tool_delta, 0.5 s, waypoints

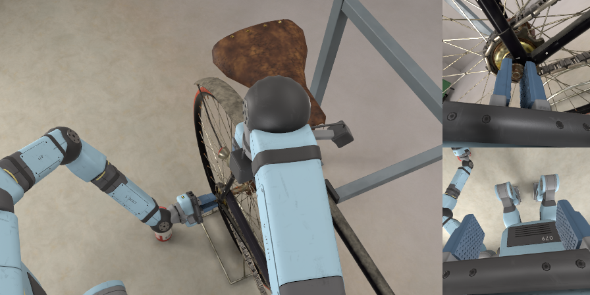R 74 605 347, 0 100 0, 42 0 -91, 94. L 6 1379 730, 91 0 42, 25 80 -55, 15. Camera 1751, 2 83 56, 100 -3 0

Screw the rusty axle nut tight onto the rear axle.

R500500500 L500499500500500621485
